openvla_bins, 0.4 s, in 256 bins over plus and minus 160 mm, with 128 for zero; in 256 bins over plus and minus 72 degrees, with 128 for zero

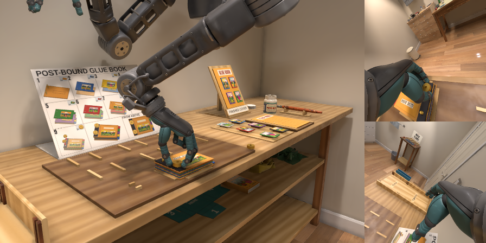R -330 -300 781, 0 97 24, -69 18 -71, 96, tips 15 -12 123, 21 106 124, 4 106 125, -13 107 122. L -14 101 747, -1 97 25, -100 -3 9, 22, tips 16 -28 124, 24 -66 125, 7 -65 126, -10 -43 56. Base. Camera 333, 0 -97 -24

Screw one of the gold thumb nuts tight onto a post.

128 128 128 128 128 128 255 128 128 128 128 128 128 128 128 128 128 128 128 129 125 127 129 60 111 90 128 131 128 128 125 128 128 123 128 128 129 134 128 128 128
